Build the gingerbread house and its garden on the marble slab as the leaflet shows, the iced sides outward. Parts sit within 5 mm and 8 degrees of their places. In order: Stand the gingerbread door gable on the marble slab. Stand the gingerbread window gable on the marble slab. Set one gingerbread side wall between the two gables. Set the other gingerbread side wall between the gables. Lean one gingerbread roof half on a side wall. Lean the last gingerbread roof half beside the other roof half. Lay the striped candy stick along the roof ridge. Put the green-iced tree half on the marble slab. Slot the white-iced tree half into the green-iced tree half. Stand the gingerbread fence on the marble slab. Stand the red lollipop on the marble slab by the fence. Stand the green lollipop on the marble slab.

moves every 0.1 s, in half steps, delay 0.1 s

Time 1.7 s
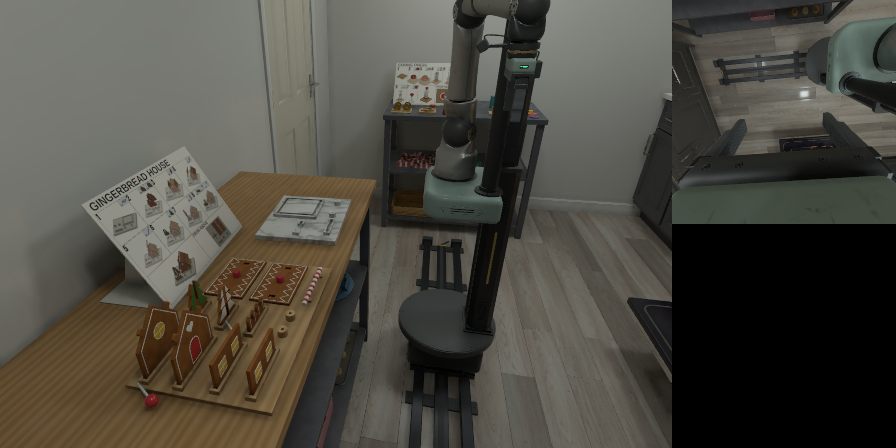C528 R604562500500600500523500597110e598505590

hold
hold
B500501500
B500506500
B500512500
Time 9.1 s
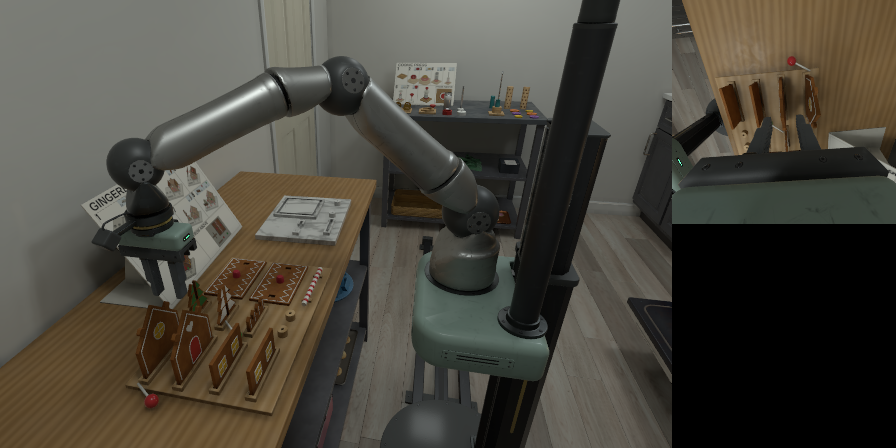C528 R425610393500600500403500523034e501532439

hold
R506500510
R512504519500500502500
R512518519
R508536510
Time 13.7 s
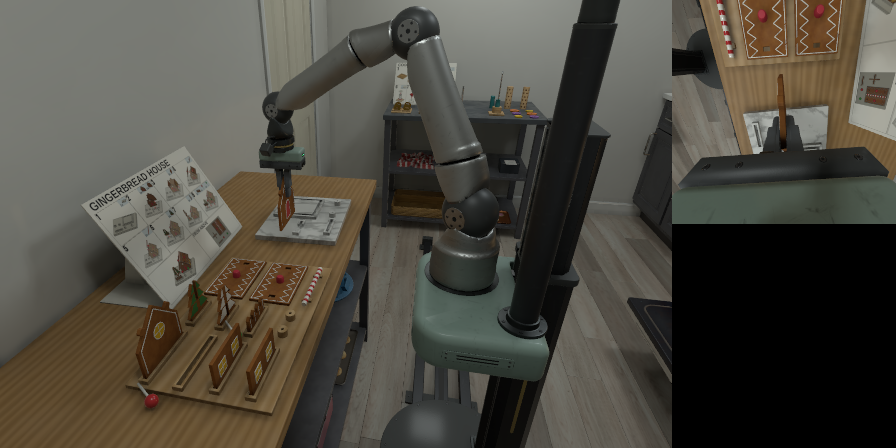C528 R464614511500600500402500520006e539515480

R538512613
R538514613
R538514613
R536514612500500500500
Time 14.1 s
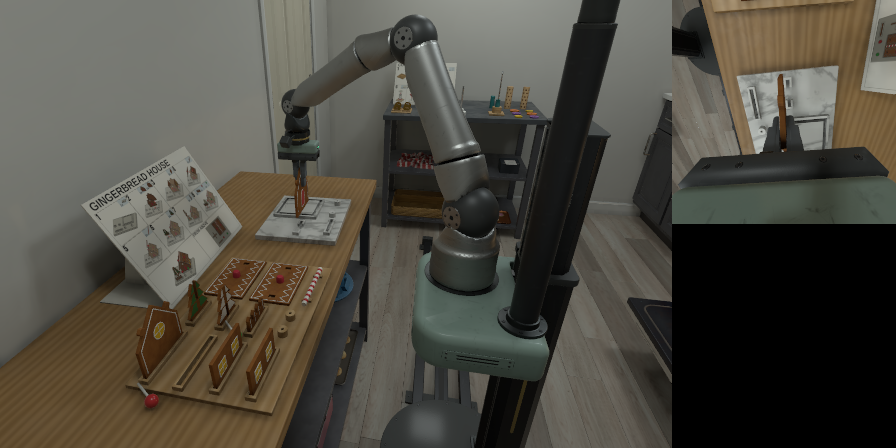C528 R472617533500600500402500520006e540518487

R534518610
R534524603
R526528579502498500500
R516532551
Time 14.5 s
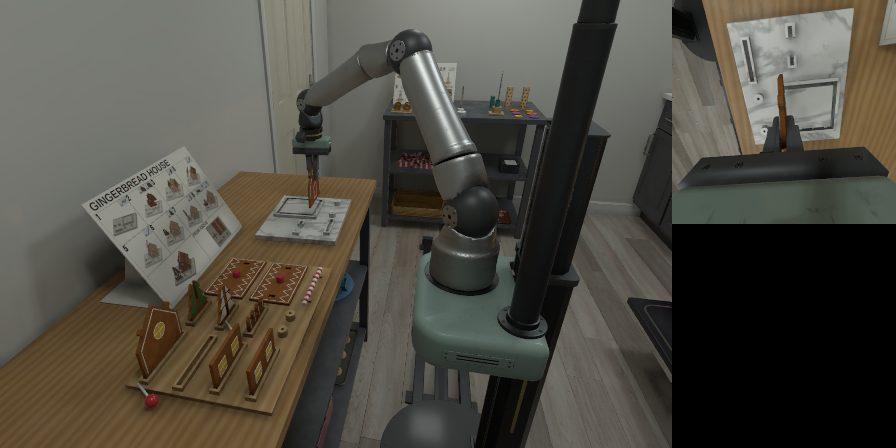C528 R479622557500600499402500520006e540525500

R508534527
R502530509
R500516498
hold
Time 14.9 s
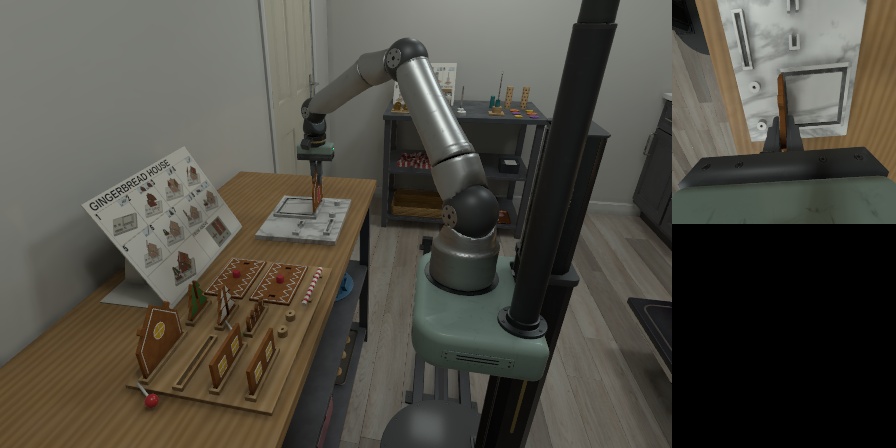C528 R481629562500600500402500519006e540530505

hold
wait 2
R496506501498500500500
R493510502
R493514502498500500500
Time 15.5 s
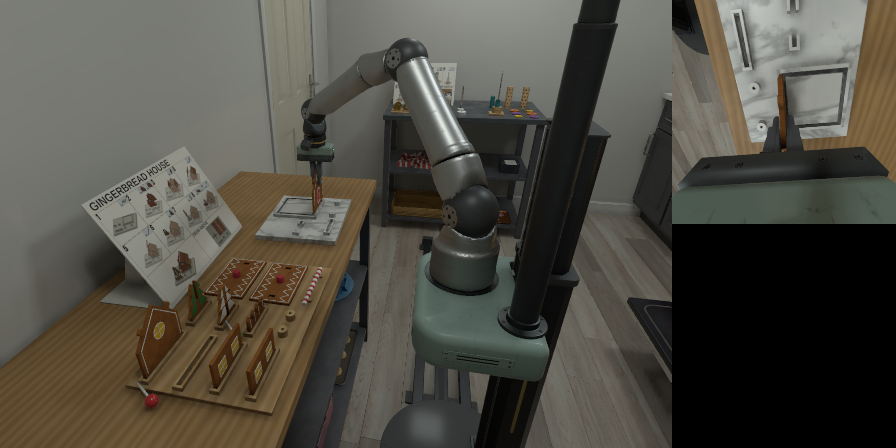C528 R480629562500600499402500519006e539531506

R498512500
R500514500
R500516500
R500512500
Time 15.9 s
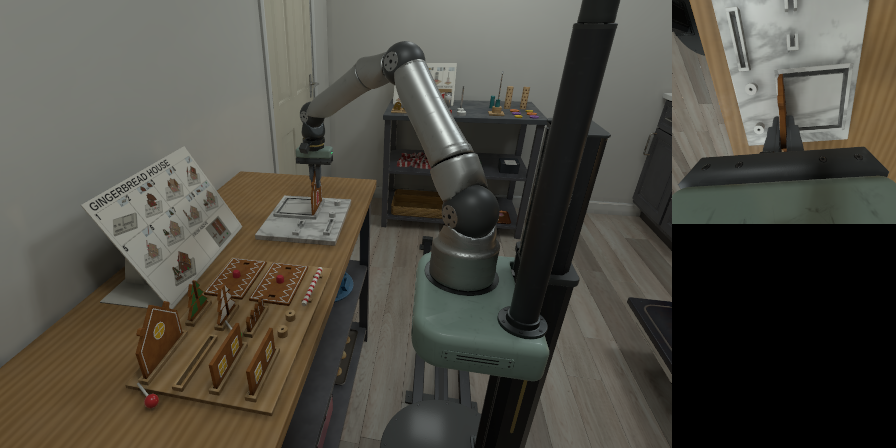C528 R480633562500600499402500519006e538532507

hold
hold
hold
hold
R500502500500500500517
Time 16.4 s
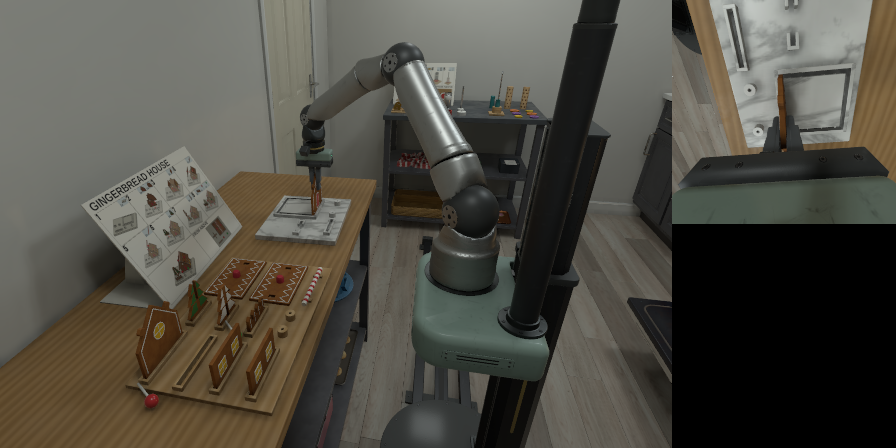C528 R480633562500600499402500519006e538532507

hold
hold
hold
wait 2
R500484500
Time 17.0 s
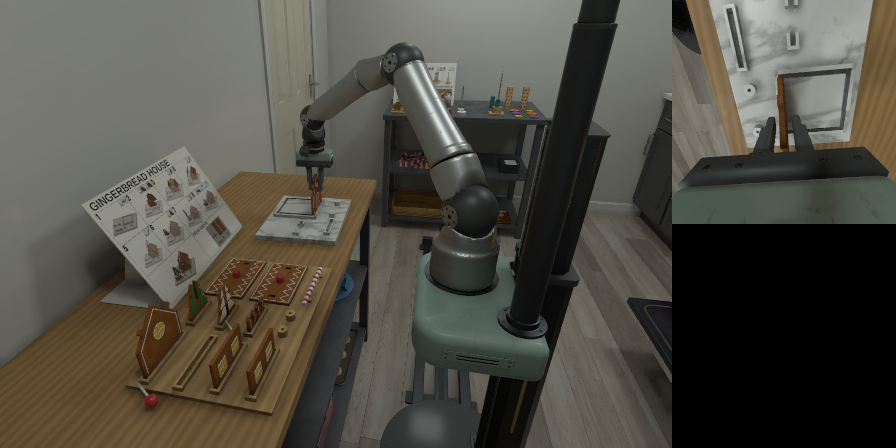C528 R480634562500600499402500519023e538532508

R500466500
R499440498
R496422493500500500511
R488418472
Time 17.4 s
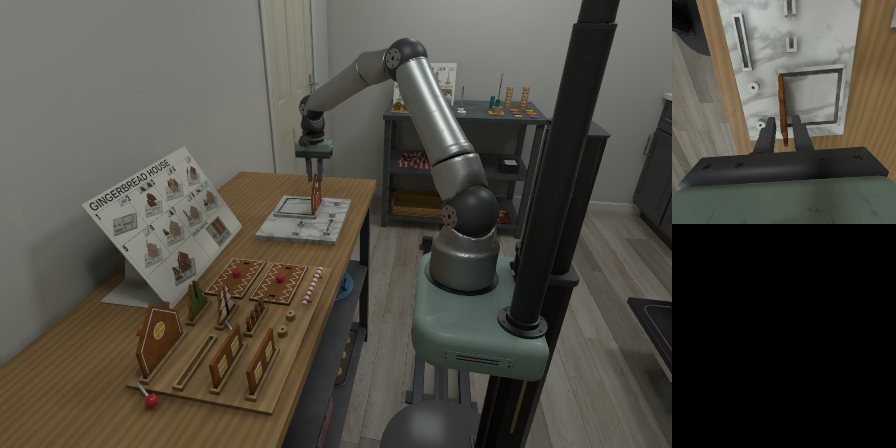C528 R479624562500600499402500519029e539530505

R478422449
R467428426
R460434412498502500500
R457450400
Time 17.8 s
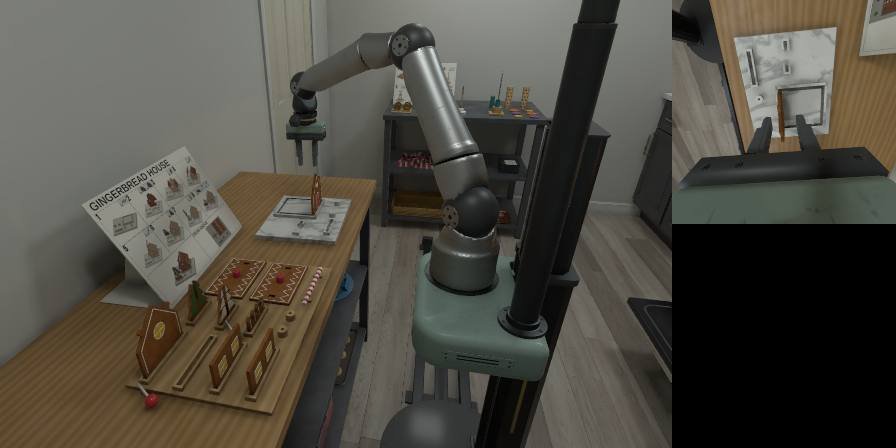C528 R473605546500600499402500520034e541520492

R456466396
R453484391500500500500
R452498389
R452508389
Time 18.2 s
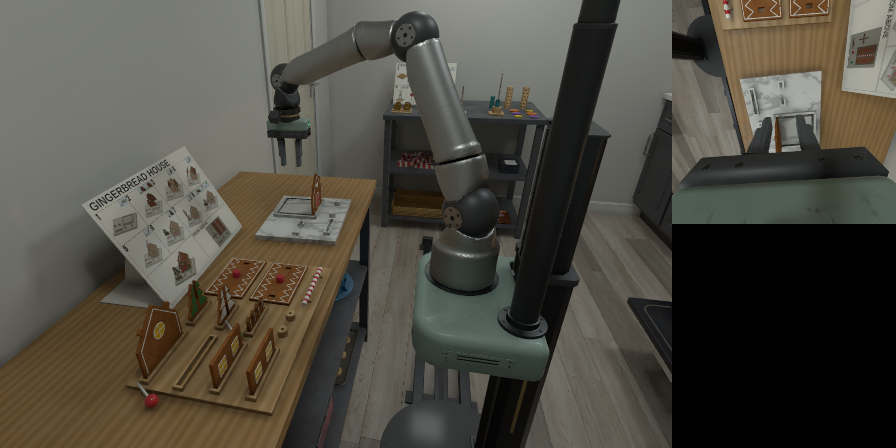C528 R462601522500600499402500520034e539516482

R452510389500502500500
R452512389
R452512389
R452512389e473504483
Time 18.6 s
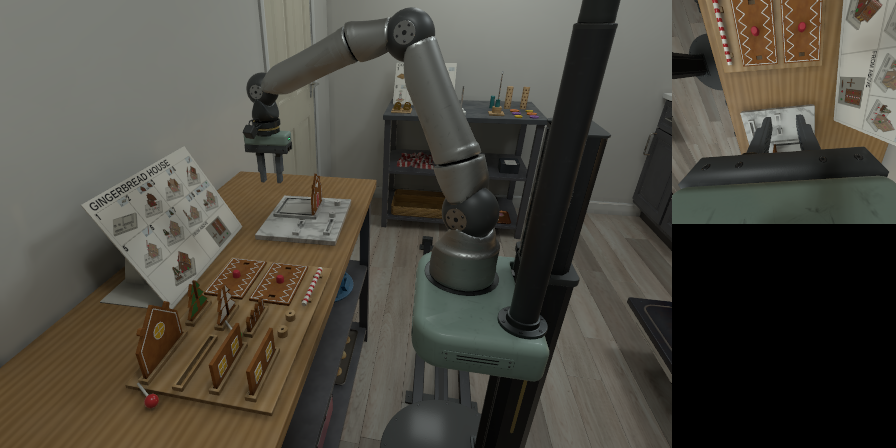C528 R453603500500600499402500521034e536515476

R452512389
R451512391
R452510389
R452510389500502500500
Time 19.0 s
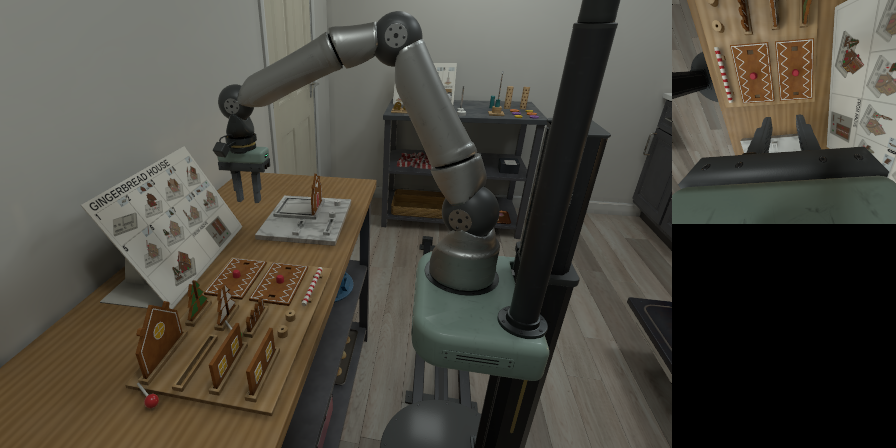C528 R441606472500600499402500521034e526517470

R452512389
R452512389
R452512389
R452512389
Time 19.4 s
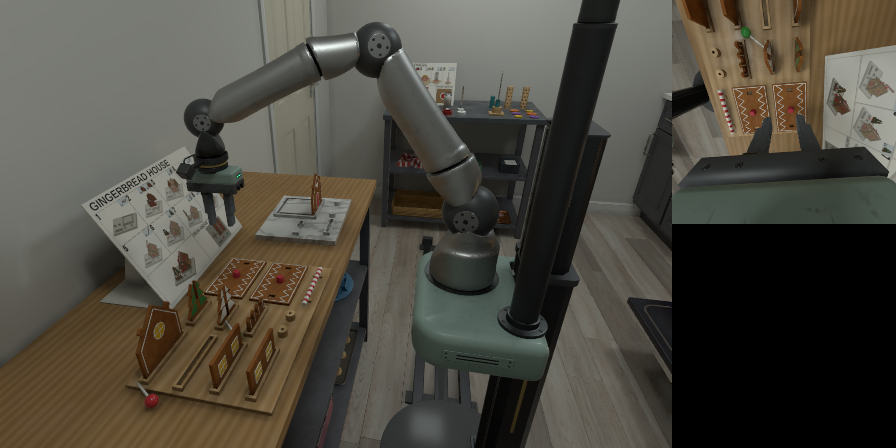C528 R430608447500600499402501522034e515522463

R452512389
R452514389
R454516389500502502500
R453518391
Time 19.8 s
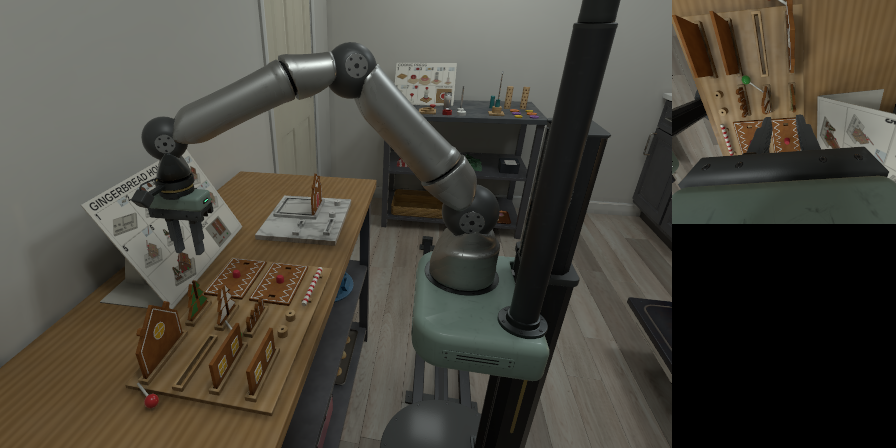C528 R420611422500600499403500522034e502531453

R454520396
R461522410500500500500
R470520431
R483520461
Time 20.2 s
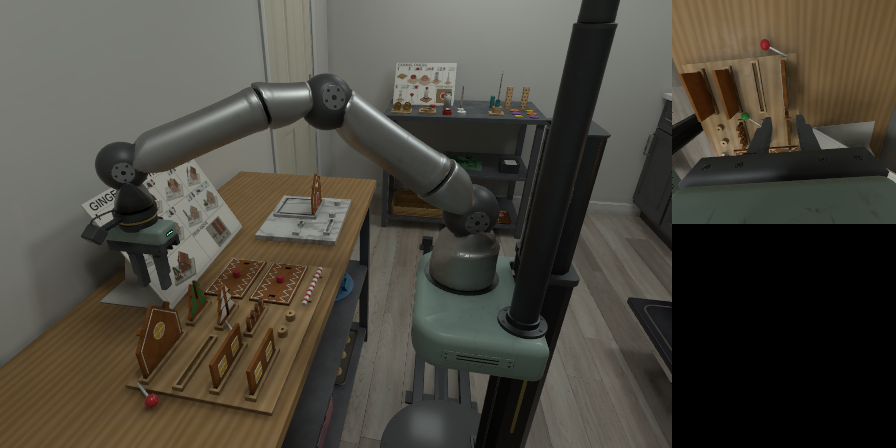C528 R412615404501600500403501523034e494540443

R494520484
R497512497
hold
R500500500
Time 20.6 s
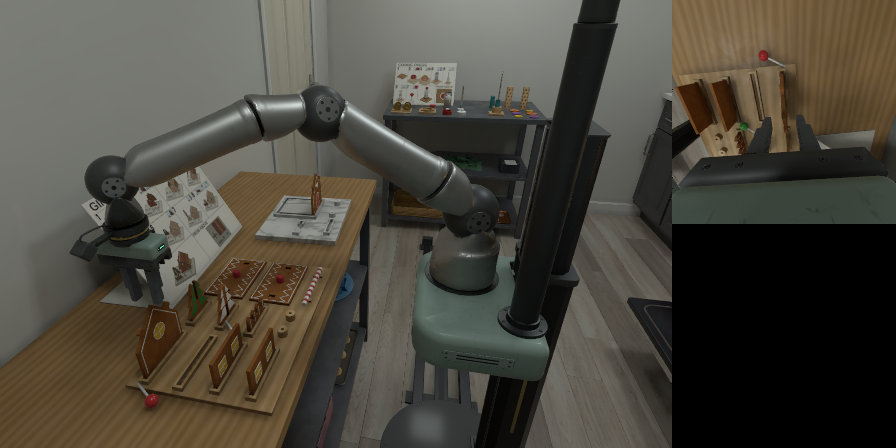C528 R410619400500600500403500523034e491544439

hold
hold
hold
R500516500
R500536500502500500500
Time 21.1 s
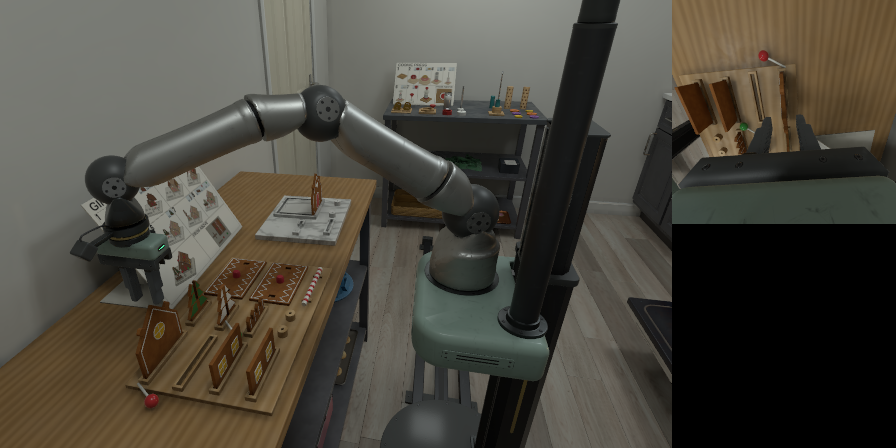C528 R410619400500600499403500523034e491544439

R500558500
R500568500
R500558500
R500538500
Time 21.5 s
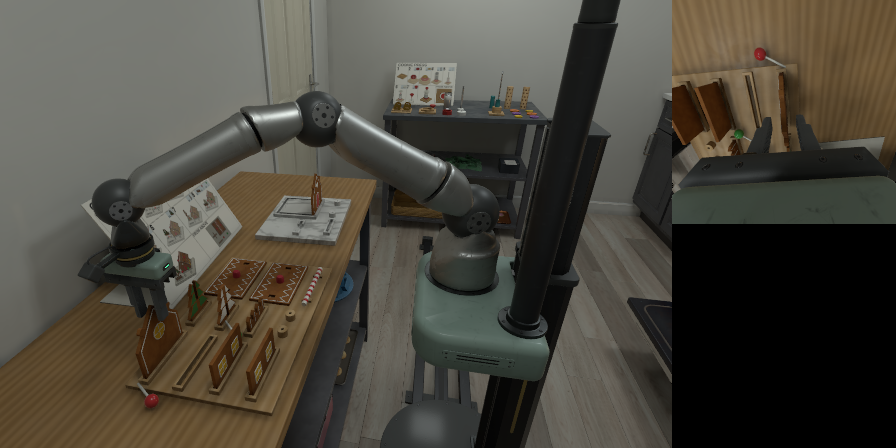C528 R410632400500600500403500523034e488548439

R502516500
R500506500
hold
R500500500500500500466
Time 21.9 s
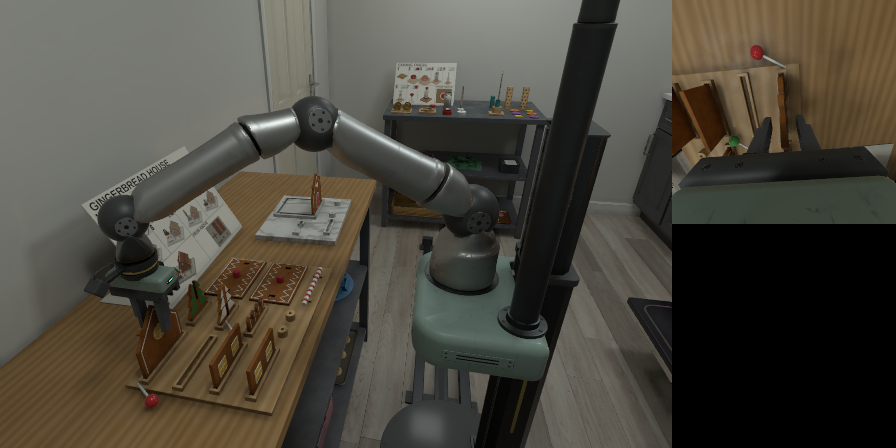C528 R410635400500600500403500523034e488549439

hold
hold
hold
hold
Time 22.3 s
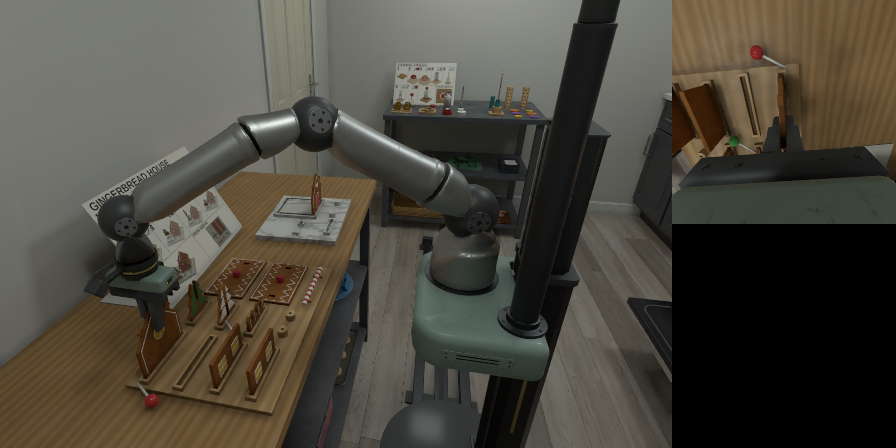C528 R410635400500600500403500523006e488549439

hold
hold
hold
hold
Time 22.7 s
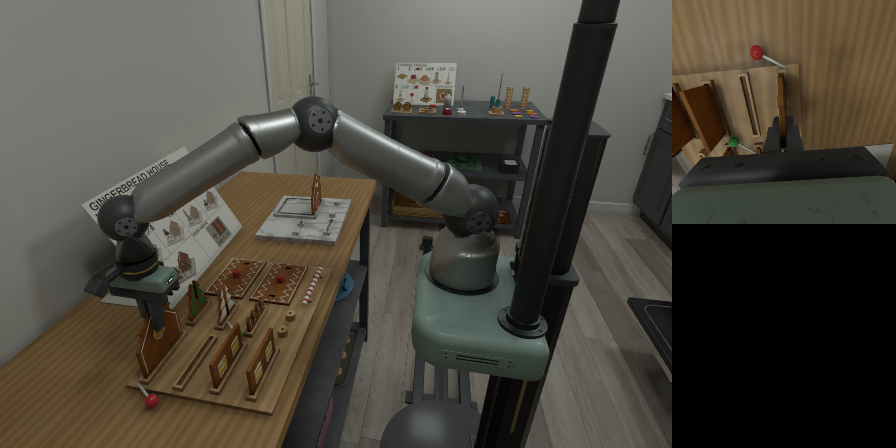C528 R410635400500600500403500523006e488549439

hold
R500486500
R500468500
R500444500
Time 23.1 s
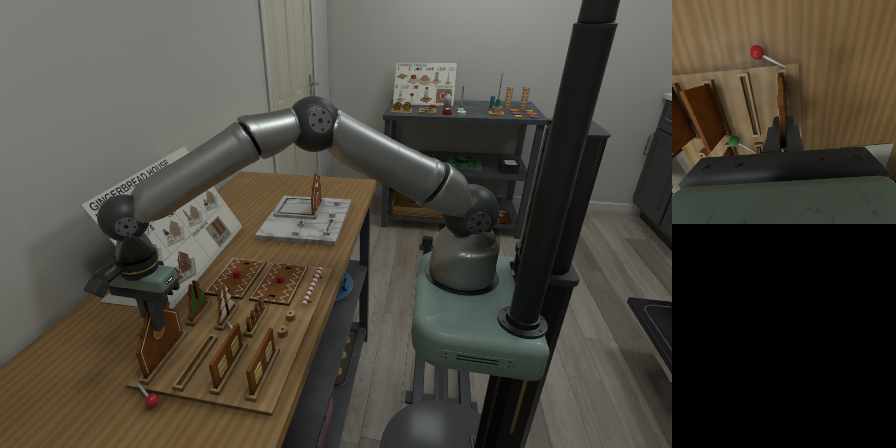C528 R410634400500600500403500523006e488549439

R500422502
R502400507500504500500
R504390516500508500500
R508406533500518500500
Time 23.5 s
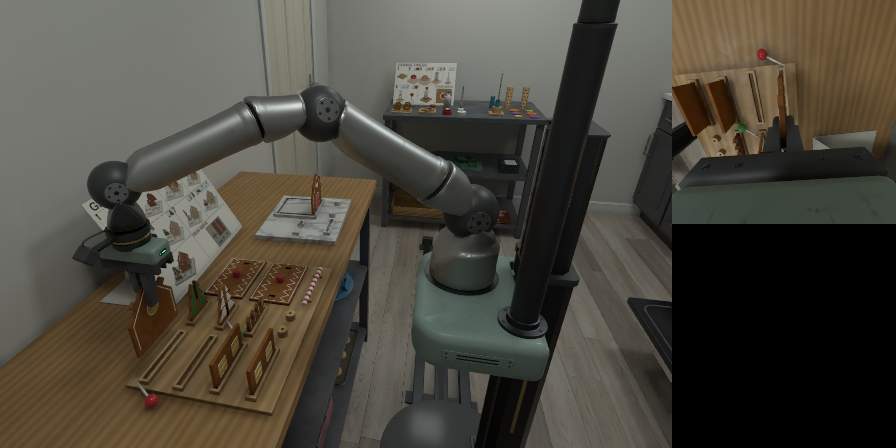C528 R410618401499600500403499524006e492543439

R513434555500528500500
R519468581500542498500
R526492601500554498500e536460552
R527506612498560500500
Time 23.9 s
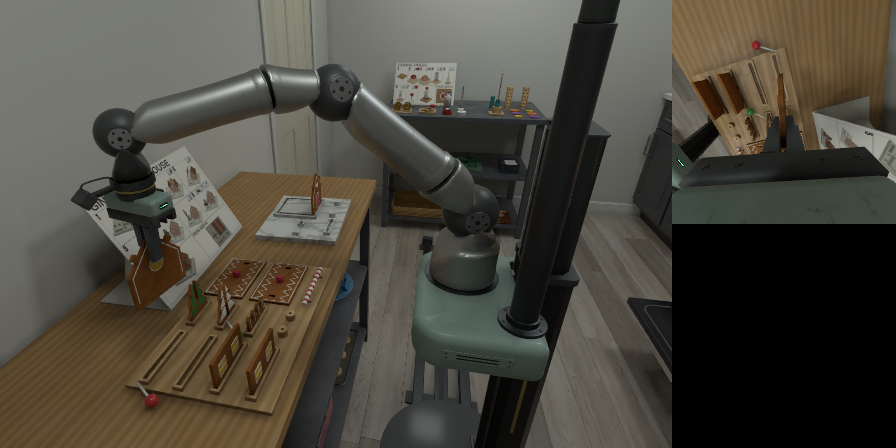C528 R414602416500600500413500549006e500533447

R528512618500562500500
R528514616500562500500
R528514616500562500500
R530514619500564498500
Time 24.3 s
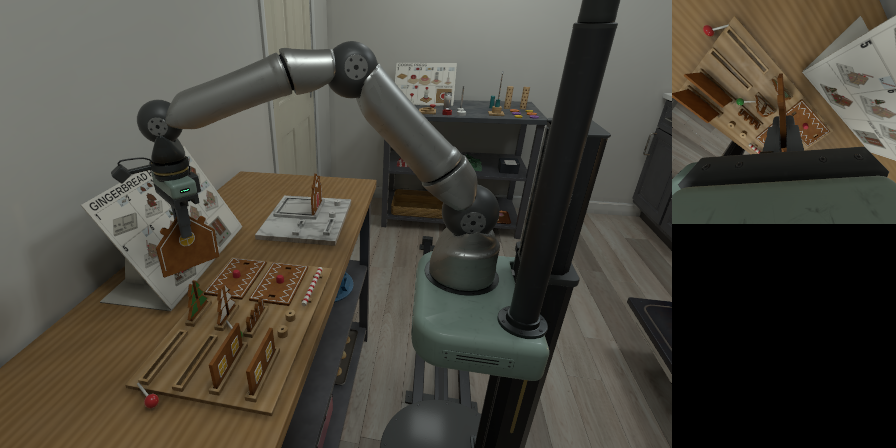C528 R419605439500600500441500580006e507527455

R530514619500564498500
R528514618500562500500
R528514618500562500500
R528516618500562500500
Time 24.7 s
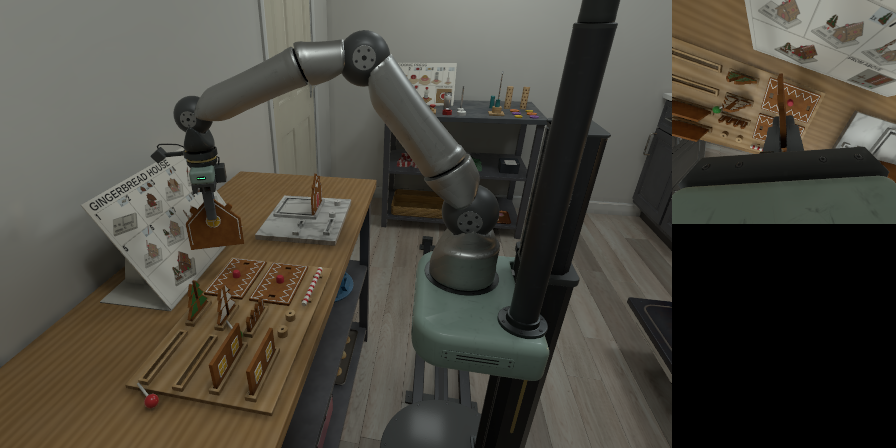C528 R426608465500600500486500599006e513523462

R528514618500562500500
R530514619500562500500
R528514618500562500500
R528514618502564500500
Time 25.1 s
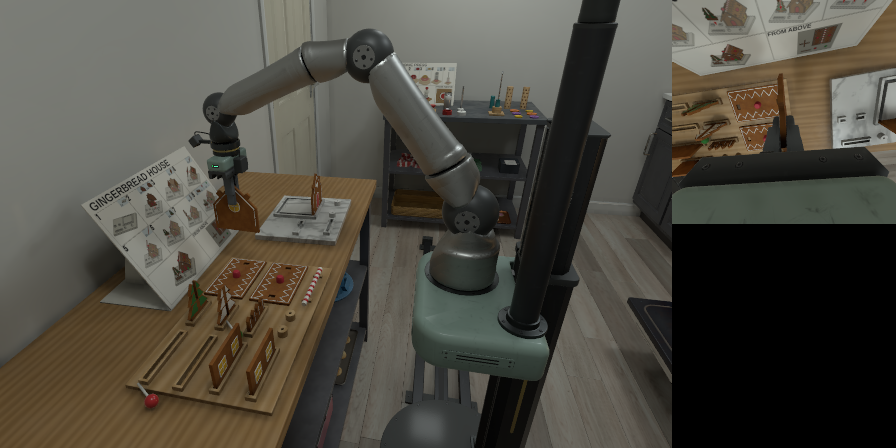C528 R433612495500600499540501592006e515524470

R528514618502562500500
R528514616500562500500
R530516619500562500500
R530514619500562500500
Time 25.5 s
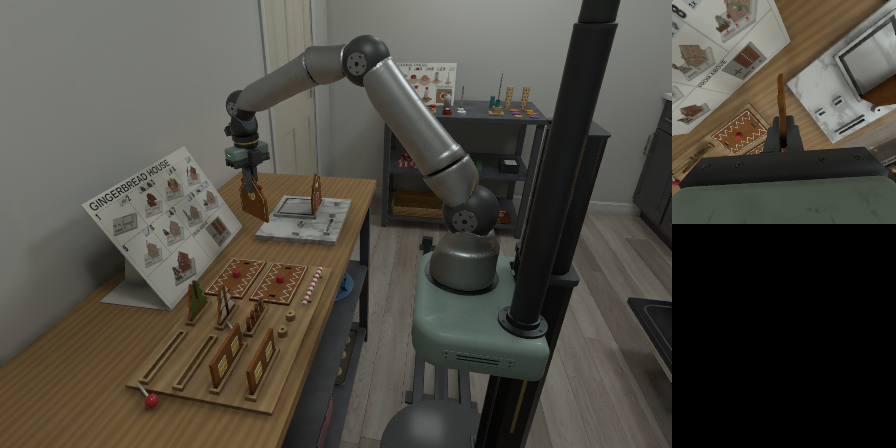C528 R439615521500600500578500562006e513528479

R528514618500564500500
R528516618500564500500
R528516616502562500500
R526516608502556500500
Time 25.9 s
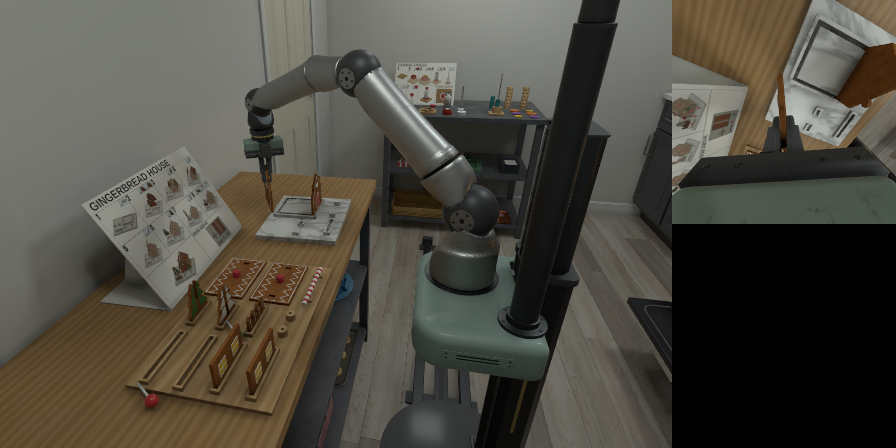C528 R446618548500600499598500518006e510538491

R522520594500550500500
R515528570500536500500
R512534544502522500500
R505532520502512500500
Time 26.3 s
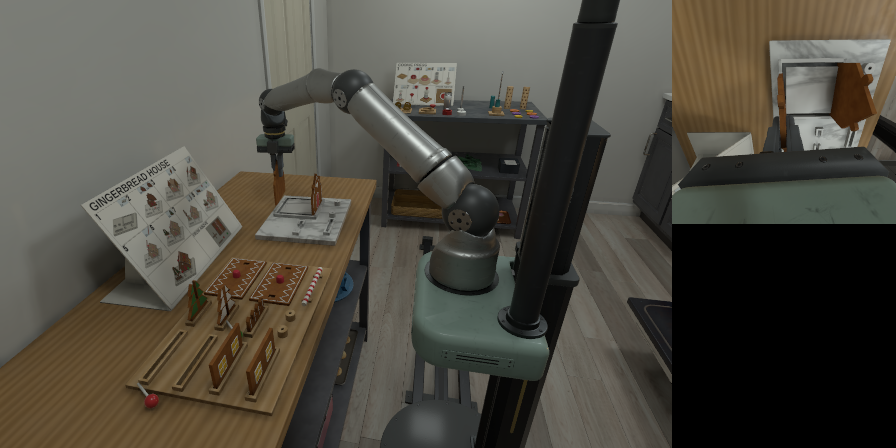C528 R450624566500600499599500485006e508548500

R500528506
R500518500
hold
hold
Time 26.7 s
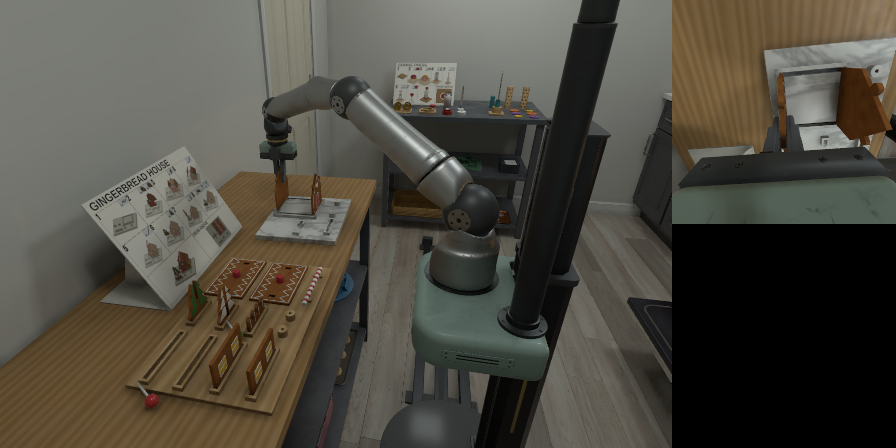C528 R451629568500600500598500481006e507549500

hold
hold
R500506502
R500514502
R500520500
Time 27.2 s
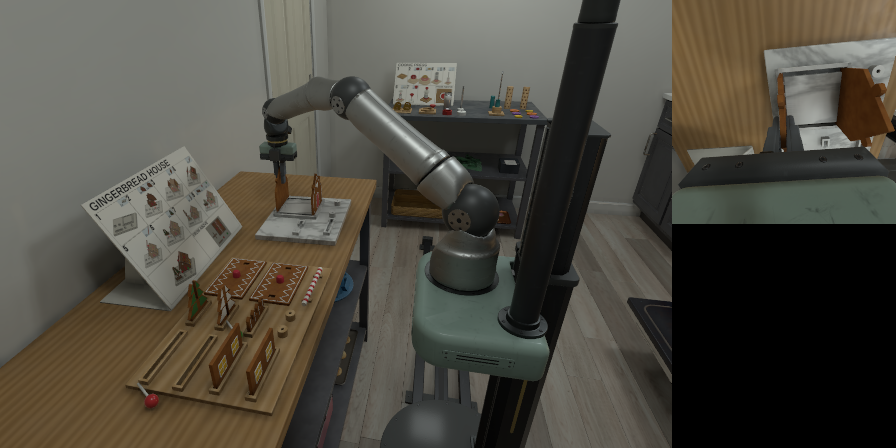C528 R451630568500600500598500481006e507549501

R500520500
hold
hold
R500500500500500502500
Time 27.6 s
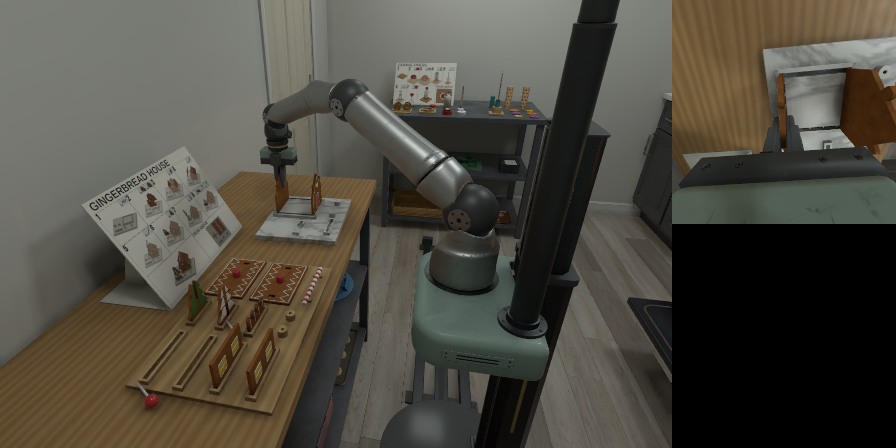C528 R451633568500600500598500481006e507551501

hold
hold
R498500500500500500517
hold
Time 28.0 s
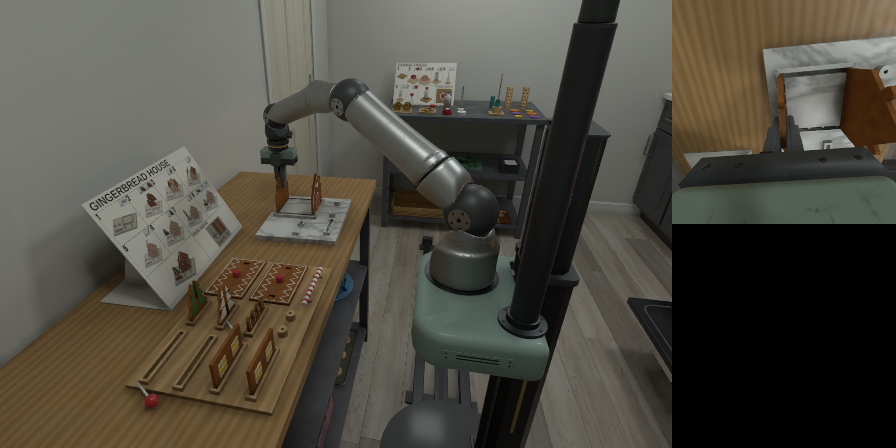C528 R451633568499600500598501481006e507551501

hold
hold
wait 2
R500486500
R500468500
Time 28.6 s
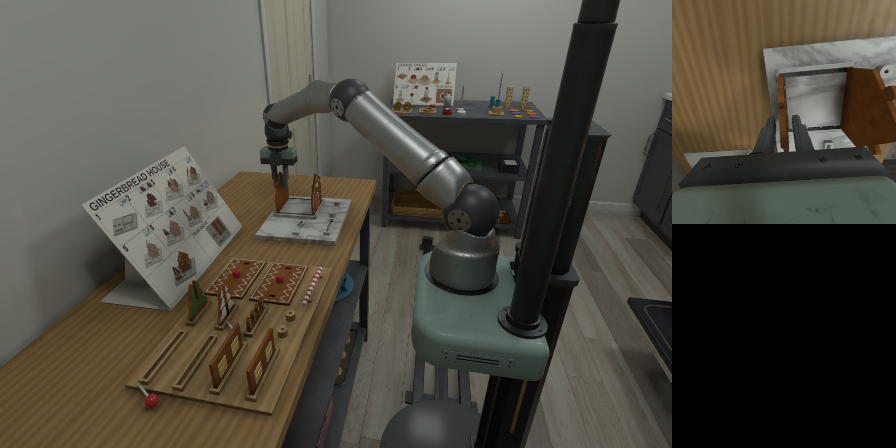C528 R450633568499600499598501481023e507550501

R502442499
R502424492500500500511
R500424469
R496436441
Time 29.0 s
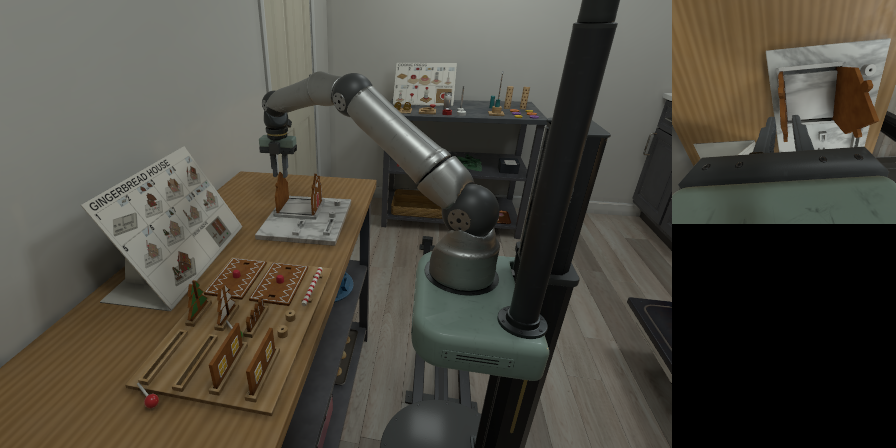C528 R451619567499600500598501481034e509544497

R495444414
R497452396
R498466386
R495482381
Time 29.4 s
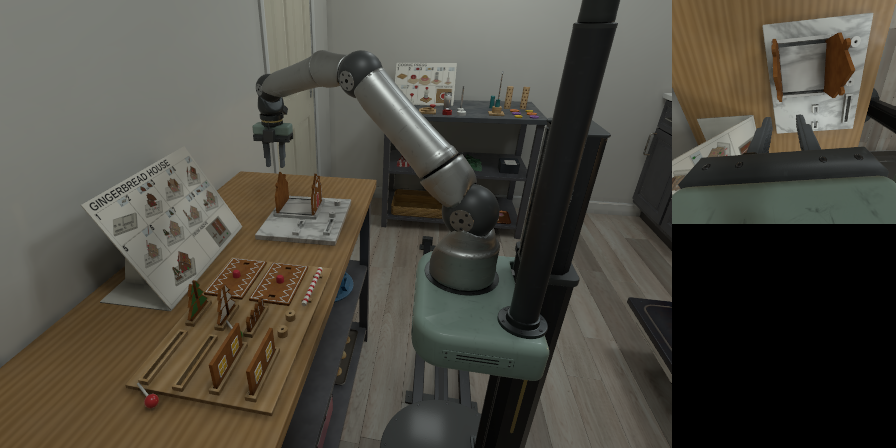C528 R450609550499600500598501481034e513533486

R495500379499502498500e526456438
R495512379
R495520381
R495522379
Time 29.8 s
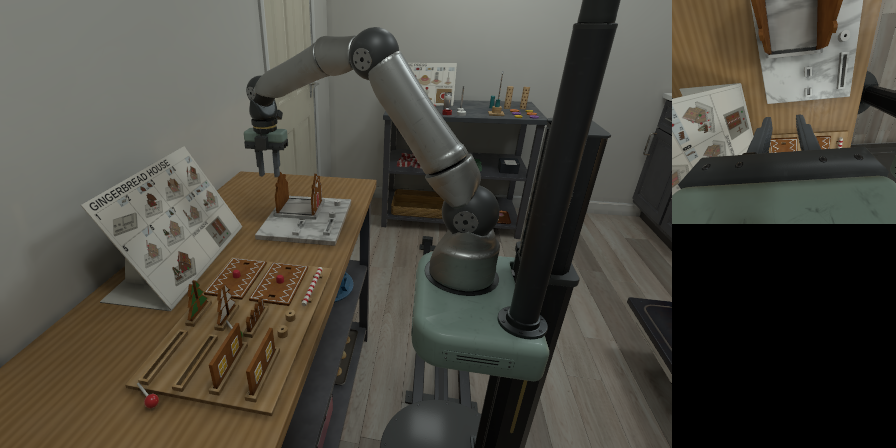C528 R449608520499600500598500480034e520520469

R497520382
R495520381
R495522381
R495522381500502500500
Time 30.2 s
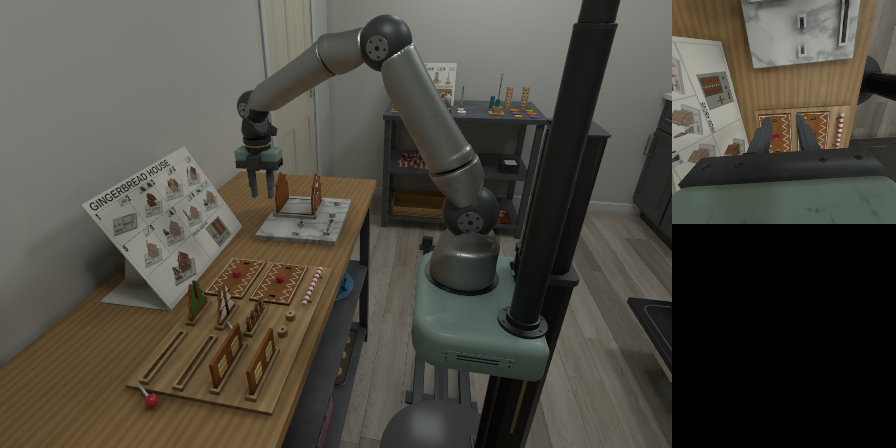C528 R448613493500600500598500480034e523516458

R495522379
R495522379
R495522381
R497520382
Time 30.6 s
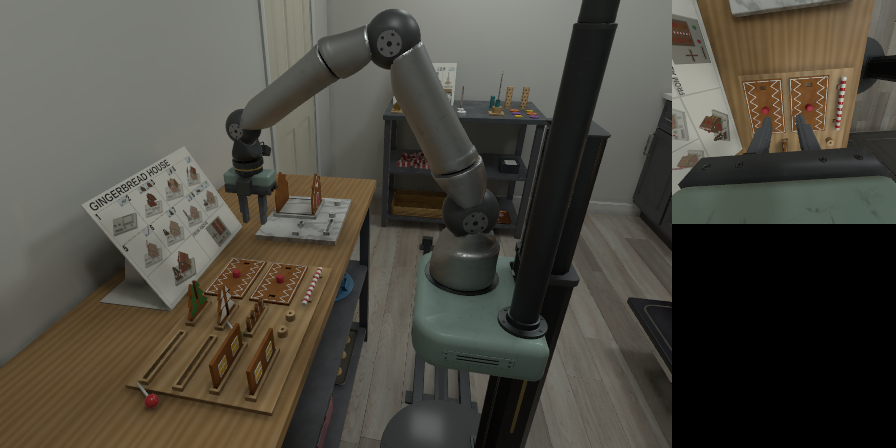C528 R447618466500600500598500479034e524515449

R495520381
R495522381
R495522381
R497522380500502500500
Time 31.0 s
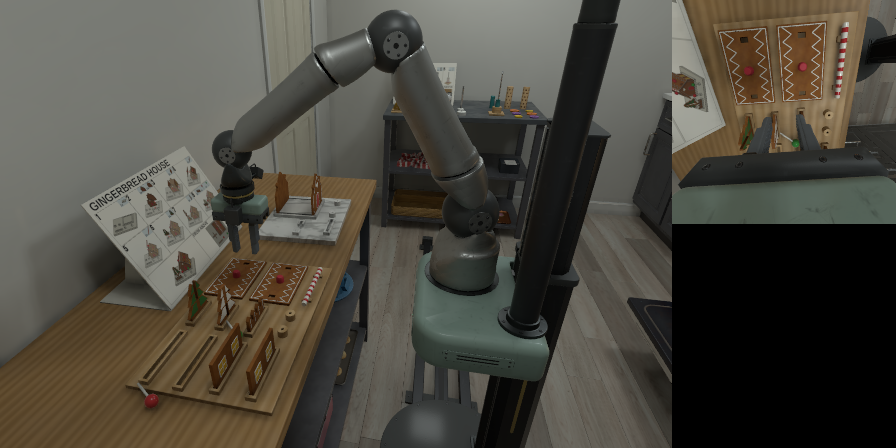C528 R446623440500600500598500479034e522516440

R495522381
R494524383
R494524383
R496524386
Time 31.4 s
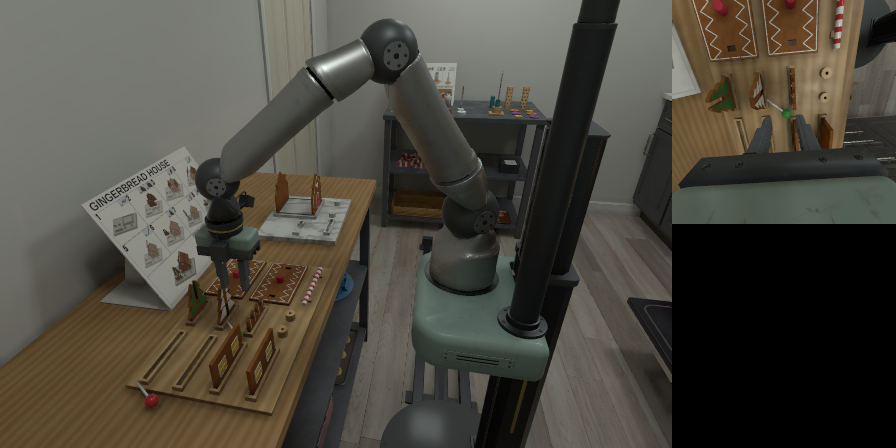C528 R445628413500600500598500478034e518520429

R496522402
R498520425
R499520456
R499520481
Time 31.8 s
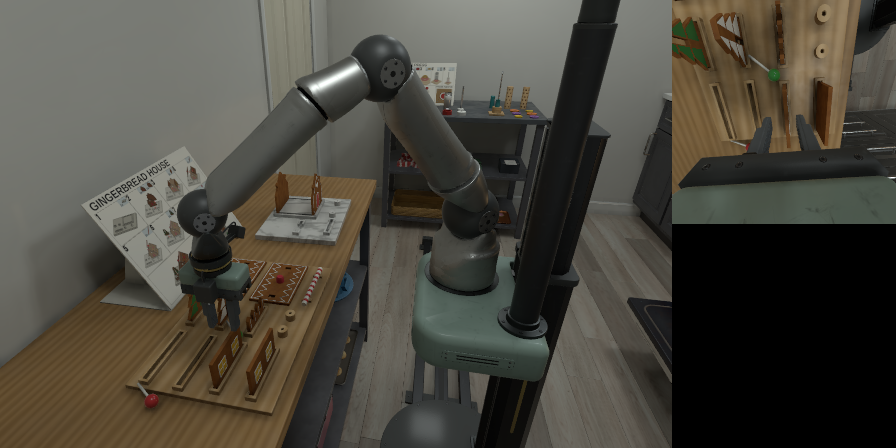C528 R444632395500600500598500478034e515524422

R499512498
hold
hold
R500500500
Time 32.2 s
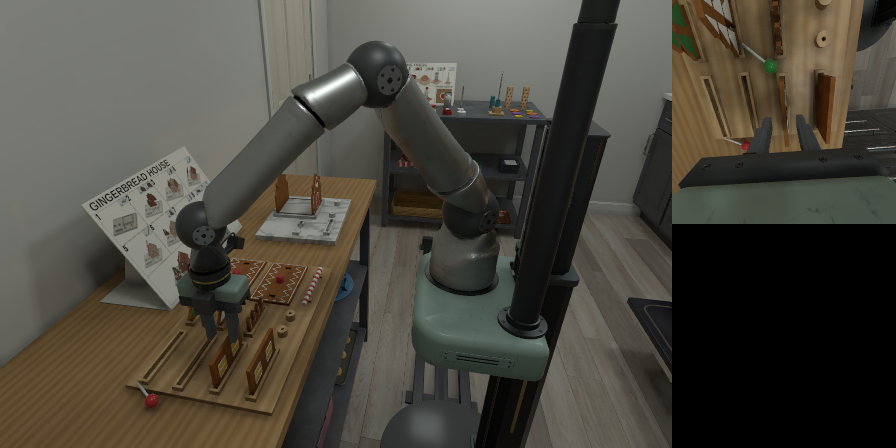C528 R444635393500600500598500478034e514525420

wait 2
R500510500500502500500
R500522500
R500534500498502500500
R502542500e479516501
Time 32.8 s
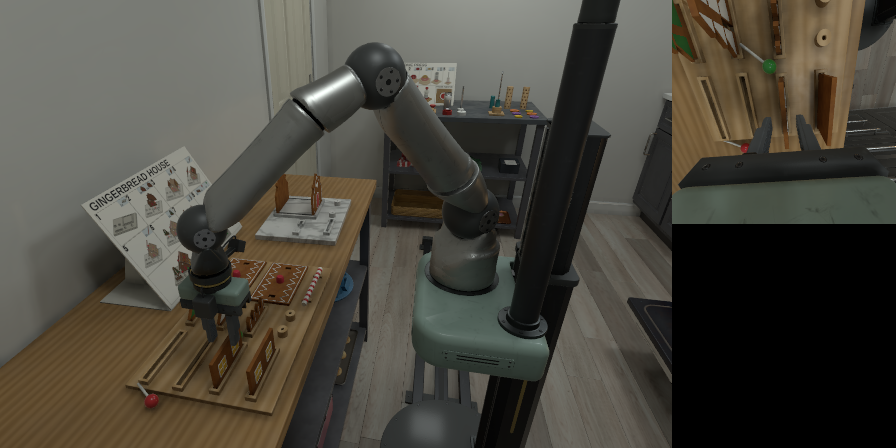C528 R444638393500600500597500477034e512527420

R500538500e482514499
R500524500e488510497
R500510498e496504499
hold
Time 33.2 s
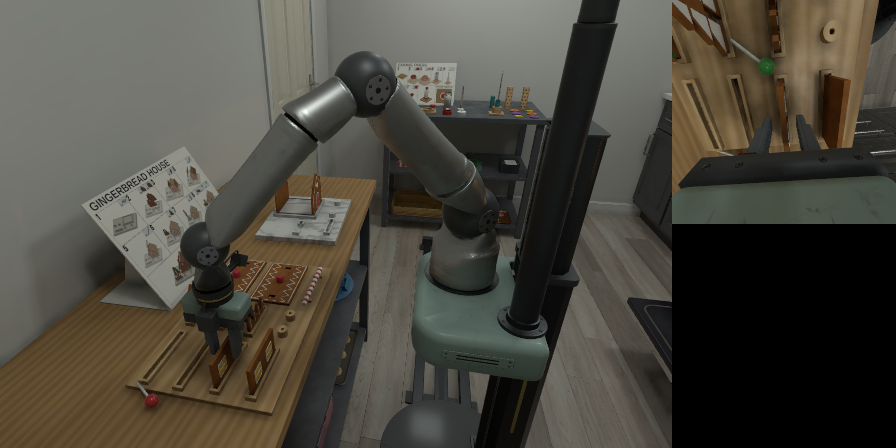C528 R444645393500600499597500477034e509529420

R500500500
R500500500500500500466
hold
hold
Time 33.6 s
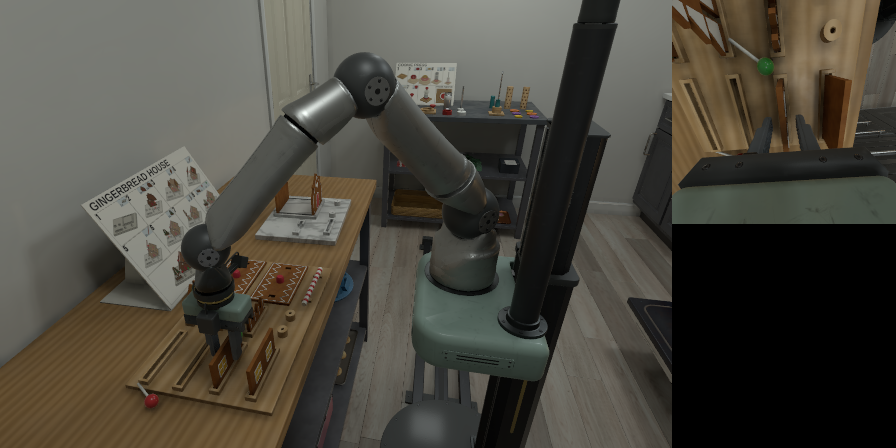C528 R444645393500600499597500477007e509529420

hold
hold
hold
R500486500
R501468502
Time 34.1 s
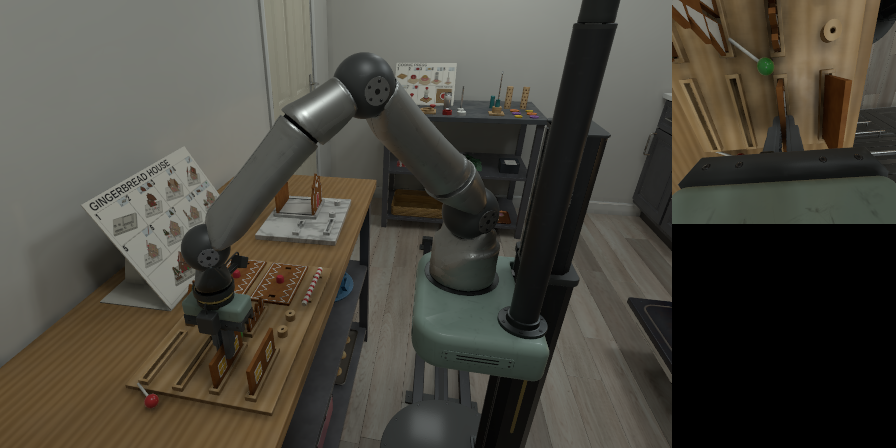C528 R444645393500600499597500477006e509529420

R502444509500498500500
R501428519500496500500
R506424549500488500500
R511434579500480498500
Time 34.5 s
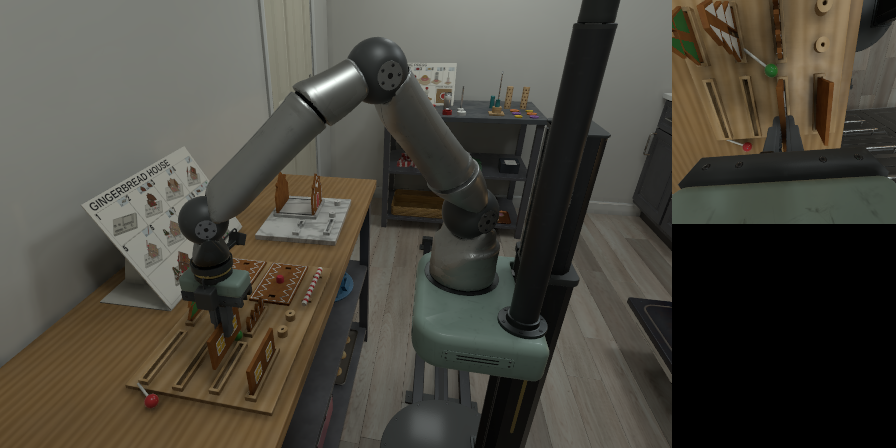C528 R445630398500600499598500482006e517522425

R513452602500474498500
R514470615502472500500
R515480621502470500500
R516482624500470498500
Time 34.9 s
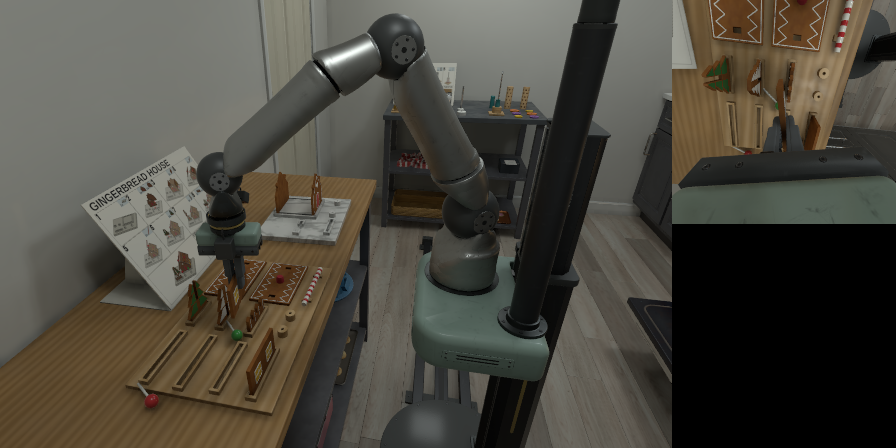C528 R448622423499600500600501503006e524515437

R516482624500470498500
R517482622500470500500
R515482621502470500500
R514482623502470500500
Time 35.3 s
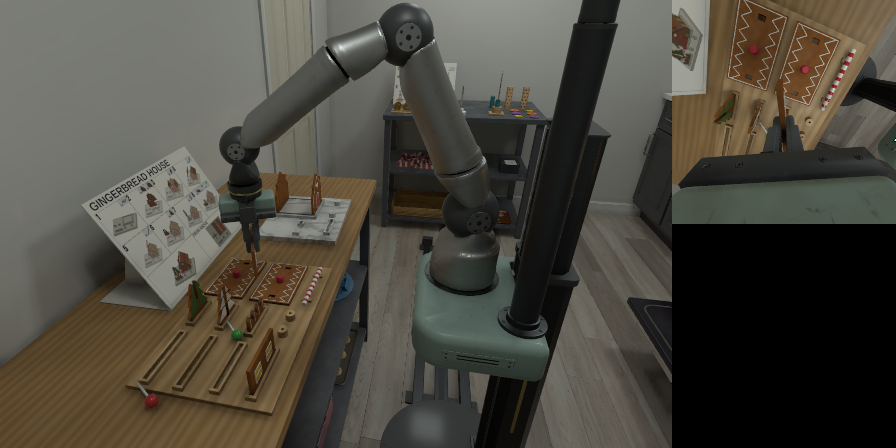C528 R451618447500600499597500523006e528513445

R516482624500470500500
R516482624500470500500
R515482621500468500500
R515482621502468500500
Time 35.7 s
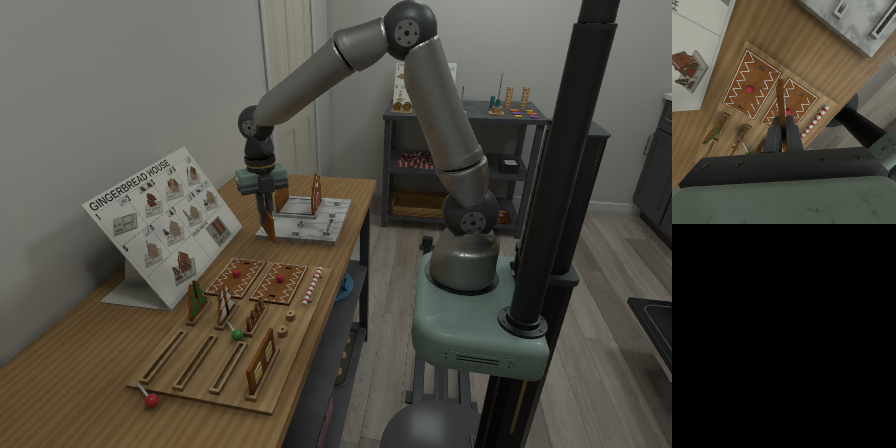C528 R455614474500600499589501545006e531512453

R515482621502470500500
R517482622500470500500
R516484624500470498500
R516484624502470500500
